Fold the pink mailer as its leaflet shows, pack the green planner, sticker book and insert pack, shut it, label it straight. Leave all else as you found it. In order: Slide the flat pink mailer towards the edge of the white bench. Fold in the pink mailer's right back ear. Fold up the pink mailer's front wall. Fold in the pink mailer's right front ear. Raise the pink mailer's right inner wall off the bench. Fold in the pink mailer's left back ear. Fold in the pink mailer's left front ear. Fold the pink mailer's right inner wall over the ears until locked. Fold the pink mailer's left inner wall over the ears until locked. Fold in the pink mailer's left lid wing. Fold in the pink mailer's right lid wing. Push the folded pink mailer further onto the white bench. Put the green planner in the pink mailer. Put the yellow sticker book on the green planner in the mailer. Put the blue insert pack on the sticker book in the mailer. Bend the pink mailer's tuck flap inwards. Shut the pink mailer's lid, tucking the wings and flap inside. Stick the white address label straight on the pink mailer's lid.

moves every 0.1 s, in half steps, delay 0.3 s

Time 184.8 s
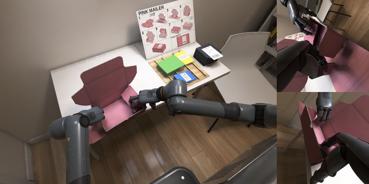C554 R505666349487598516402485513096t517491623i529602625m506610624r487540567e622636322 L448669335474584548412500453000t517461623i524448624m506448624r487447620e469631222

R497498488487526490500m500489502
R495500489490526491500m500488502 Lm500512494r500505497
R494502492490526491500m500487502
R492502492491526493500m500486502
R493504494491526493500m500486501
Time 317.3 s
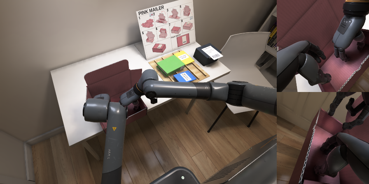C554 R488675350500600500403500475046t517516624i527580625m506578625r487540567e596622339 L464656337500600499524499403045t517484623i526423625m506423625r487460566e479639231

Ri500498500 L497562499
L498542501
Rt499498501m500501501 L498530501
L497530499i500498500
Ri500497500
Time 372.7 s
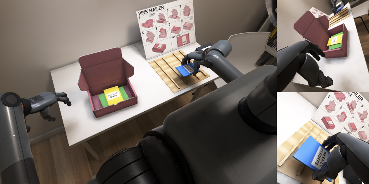C554 R570655407497600498453500588076t517501623i528593625m506594624r483593621e637632319 L417641329507599512447514416065t516494623i527412625m506412624r487460566e445618233

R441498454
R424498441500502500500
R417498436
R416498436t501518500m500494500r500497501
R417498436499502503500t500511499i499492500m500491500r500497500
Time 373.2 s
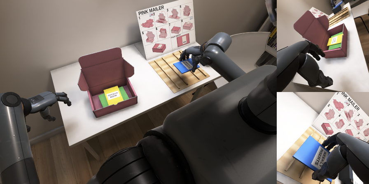C554 R562646401500600499453501588076t517501623i528593625m506594624r483593621e636633324 L417641329507599512448514416065t516494623i527412625m506412624r487460566e445618233

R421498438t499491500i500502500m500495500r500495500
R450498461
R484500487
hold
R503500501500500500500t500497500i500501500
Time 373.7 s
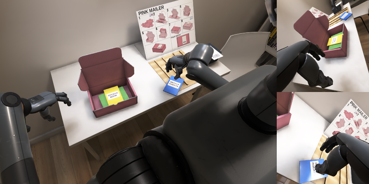C554 R540645384500600500455500589046t517520623i527580625m506585624r484588621e625638328 L417641329507599512448514416065t516494623i527412625m506412624r487460566e445618233

R508500503500494500500t500493500i501507500m500506500r499506500
R516502511500486500500t500488500i501512500m500512500r499512500
R528508520500476500500t500485499i502516499m500516500r499515500
R540510526500468500500t500487499i501511499m500512500r499510500
R544510531500464500500m500507500r499507500
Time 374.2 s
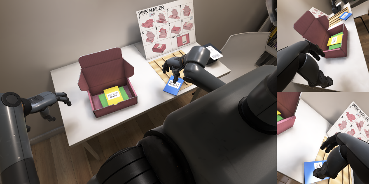C554 R539645382500600500453500588063t516507624i527587625m506587624r484587621e624638328 L417641329507599512448514416065t516494623i527412625m506412624r487460566e445618233

R544510531503464501500i500502500
R537508525503468501500
R528504518500476500500
R518502512500486500500
hold
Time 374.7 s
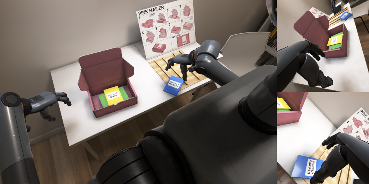C554 R548648389500600500430500571096t516490623i529603624m506603625r482603621e636632326 L417641329507599512447514416065t516494623i527412625m506412624r487460566e445618233

hold
hold
hold
hold
R500502500
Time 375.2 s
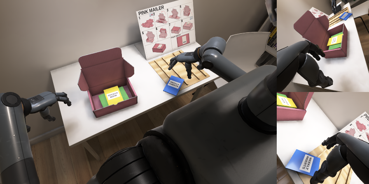C554 R553649392500600500422500562096t516490623i529603624m506603625r482604621e640629326 L417641329507599512448514416065t516494623i527412625m506412624r487460566e445618233

hold
hold
R498512501503496497500
R497528503508490494500
R494544507514484492500
R494556507518480490500
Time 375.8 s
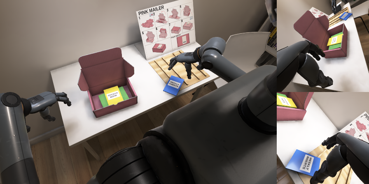C554 R552649392500600500422500562096t516490623i529603624m506603625r482604621e640629326 L417641329507599512448514416065t516494623i527412625m506412624r487460566e445618233

R495560504516482491500
R496560502510488493500
R498558501506494498500
R500552500502498499500
R500540500
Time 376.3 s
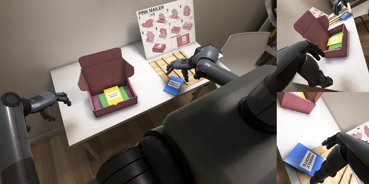C554 R551661394506599512414499551096t516490623i529603624m506603625r482604621e641628325 L417641329507599512448514416065t516494623i527412625m506412624r487460566e445618233

R500528500
R500518500
R500512500
hold
hold
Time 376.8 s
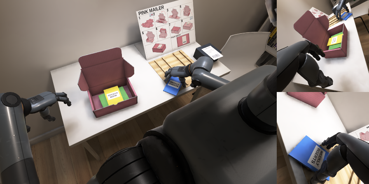C554 R551673394507599515412499548096t516490623i529603624m506603625r482604621e640629322 L417641329507599512448514416065t516494623i527412625m506412624r487460566e445618233

R502498499t500506501i500498500m500497500r500498500
R502496499t500511501i499492500m500492500r501492500
Rt500514500i499487500m500488500r501489500
Rt500511500i499488500m500488500r501489500
Rt500501500i500500501m500501500r501494500
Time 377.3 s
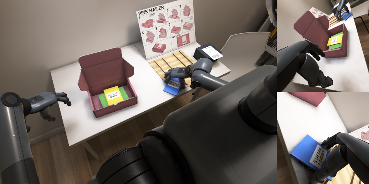C554 R551675394507599515412499548095t516491623i529603625m506603625r482603621e640630322 L417641329507599512448514416065t516494623i527412625m506412624r487460566e445618233

Rt500505501i500499501m500501500r500499500
Rt501513502i500496501m500499500
Rt501517501i500493500m500496500r500499500
hold
Rt500515500i499491501m500495500
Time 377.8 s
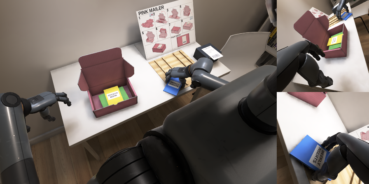C554 R551674394507599515412499548079t517499623i528594625m506595625r483593621e641629322 L417641329507599512448514416065t516494623i527412625m506412624r487460566e445618233

hold
hold
R498490501
R498478501
R499456503
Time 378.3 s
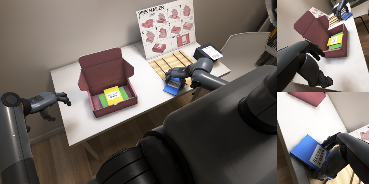C554 R551674394507599515412499548075t517502624i528594625m506595625r483594621e641629322 L417641329507599512448514416065t516494623i527412625m506412624r487460566e445618233

R501434502496500502500
R501412502490500507500
R501404502482500510500
R502416504480500509500
R498436501483500507500
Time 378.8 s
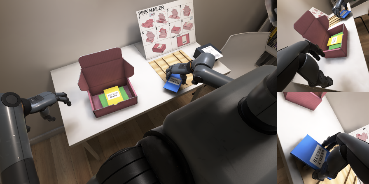C554 R551665394507599514412499548075t516502624i528594625m506595625r483594621e642628325 L417641329507599512448514416065t516494623i527412625m506412624r487460566e445618233

R482462488491502504500
R464486472496508502500
R442496453498512501500
R428498440500514500500
R421498434500516500500e444536511
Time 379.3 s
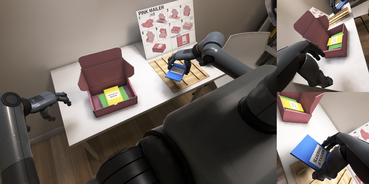C554 R550646393500600500413500549075t516502624i528594625m506595625r483594621e642625333 L417641329507599512448514416065t516494623i527412625m506412624r487460566e445618233

R418496433500516500500e433538512
R418496433500516500500e428536514
R419496435499516503500
R421498434498516501500
R421498434500516500500
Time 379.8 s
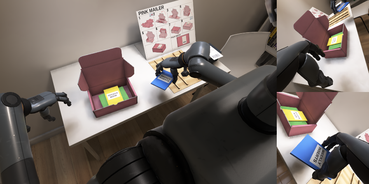C554 R531645377501600500420501560075t516502624i528594625m506595625r483594621e629633337 L417641329507599512448514416065t516494623i527412625m506412624r487460566e445618233

R420498441501516502500
R417498455501518502500
R411502482502524504500
R407506508504528505500
R405508522507532506500
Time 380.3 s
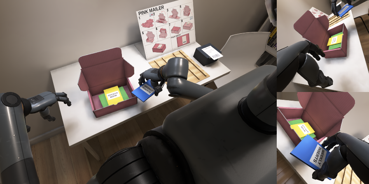C554 R510645360500600501431499572075t516502624i528594625m506595625r483594621e606640339 L417641329507599512448514416065t516494623i527412625m506412624r487460566e445618233

R408508525509532505500
R424506520507526506500
R445504515504518505500
R472502510503510503500
hold
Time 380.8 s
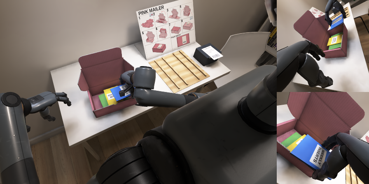C554 R484646361497600506453493588075t516502624i528594625m506595625r483594621e578640339 L417641329507599512448514416065t516494623i527412625m506412624r487460566e445618233

hold
hold
hold
hold
R490510507
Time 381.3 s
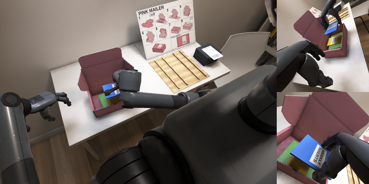C554 R477647364496599510461490592075t516502624i528594625m506595625r483594621e571638339 L417641329507599512448514416065t516494623i527412625m506412624r487460566e445618233

R477522512497500499500
R463534516493498499500
R459542516491496500500e481484521
R469550514490498498500e491480539
R485552511490500498500e500480541
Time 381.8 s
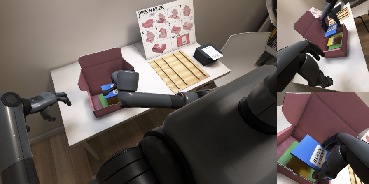C554 R473650365496600508461491592075t516502624i528594625m506595625r483594621e570637339 L417641329507599512447514416065t516494623i527412625m506412624r487460566e445618233

R494546507493500499500e506490524
R499536503496498500500
R500524500
R500516500
R502508499
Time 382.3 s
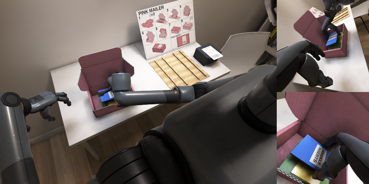C554 R468663368499600500460499592075t516502624i528594625m506595625r483594621e567633346 L417641329507599512448514416065t516494623i527412625m506412624r487460566e445618233

R502504499t502515500i500492500
hold
hold
R500500500500500500500
hold
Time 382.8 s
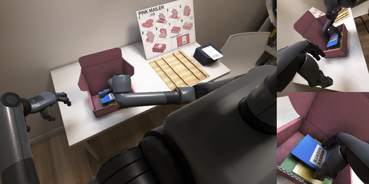C554 R468666368498600500459499591075t517503624i528594625m506595624r483594621e568633346 L417641329507599512448514416065t516494623i527412625m506412624r487460566e445618233

hold
Rt500514500i500492501r500497501
Rt500512501i500493501m500496500r500497500
Rt500505500i500497500m500498500r500499500
Rt500499500i500501500m500501500r500501500
Rr500502500
Rt500499500i500502500m500502500r500502500
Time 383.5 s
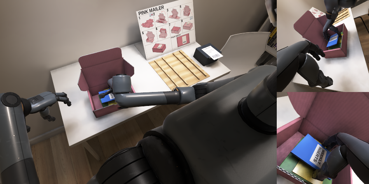C554 R468666368498600500459499591075t517503624i528594625m506595624r483594621e568633346 L417641329507599512448514416065t516494623i527412625m506412624r487460566e445618233

Rt500499500i500502500m500503500r500503500
Rt500496500i500504500m500505500r500505500
Rt500492500i500503501m500509500r499506500
Ri500503500m500508500r500504500
Rm500507500r500501500
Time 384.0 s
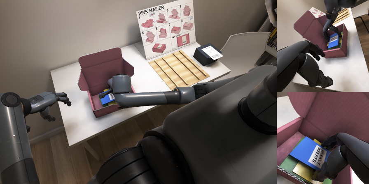C554 R468666368498600500459499591080t517500623i528597624m506597624r483596621e568633346 L417641329507599512448514416065t516494623i527412625m506412624r487460566e445618233

Ri500501500
hold
R501500502497500499500
R502486499500502500500m500501500
R502468499503502501500
